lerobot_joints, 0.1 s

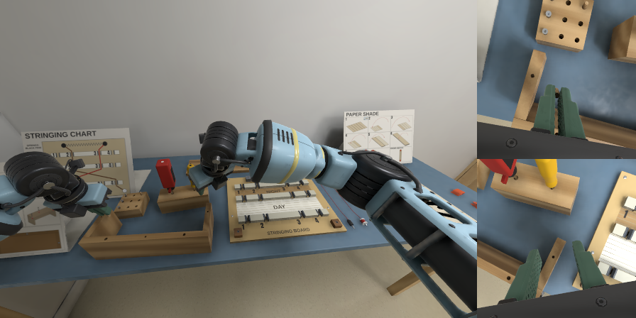R joints 104 12 -78 95 -112 84 46, 519 49 197, 35 24 -91, 57 -82 0, 40. L joints 77 63 -52 110 -112 91 42, 503 364 144, 30 2 -95, 4 -100 -1, 6. Torso joints 470. Base. Camera 159 -9 546, 82 -8 -57, -10 -99 0
{"right_j1.pos": 103.6, "right_j2.pos": 12.5, "right_j3.pos": -78.3, "right_j4.pos": 94.6, "right_j5.pos": -111.8, "right_j6.pos": 83.5, "right_j7.pos": 45.5, "right_grip.pos": 36, "left_j1.pos": 77.1, "left_j2.pos": 63.1, "left_j3.pos": -52.4, "left_j4.pos": 110.5, "left_j5.pos": -112.0, "left_j6.pos": 90.6, "left_j7.pos": 42.4, "left_grip.pos": 5, "t1.pos": 469.6, "forward.pos": 0.0, "left.pos": 0.0, "turn_left.pos": 0.0}

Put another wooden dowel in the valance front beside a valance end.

{"right_j1.pos": 103.6, "right_j2.pos": 12.4, "right_j3.pos": -78.3, "right_j4.pos": 94.5, "right_j5.pos": -111.8, "right_j6.pos": 83.5, "right_j7.pos": 45.5, "right_grip.pos": 36, "left_j1.pos": 76.1, "left_j2.pos": 69.1, "left_j3.pos": -52.4, "left_j4.pos": 119.7, "left_j5.pos": -108.8, "left_j6.pos": 90.2, "left_j7.pos": 47.1, "left_grip.pos": 0, "t1.pos": 469.6, "forward.pos": -0.1, "left.pos": 0.1, "turn_left.pos": 0.0}
